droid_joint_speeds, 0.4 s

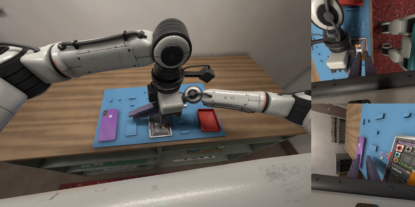R joints 57 43 -86 105 -64 26 -152, 407 50 56, 4 90 -43, -2 -43 -90, 20. L joints 85 2 -81 102 88 -100 11, 333 -61 138, -1 0 -100, -100 -3 1, 10. Torso joints 402. Base. Head -8 54. Camera 142 -10 501, 58 -8 -81, -13 -99 0

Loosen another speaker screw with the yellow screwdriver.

[0.00, 0.00, 0.00, 0.00, 0.00, 0.00, 0.00, 0.85, 0.00, -0.01, 0.00, 0.00, 0.01, 0.01, -2.24, 1.00, 0.000, 0.000, 0.000, 0.000, 0.00, 0.00]
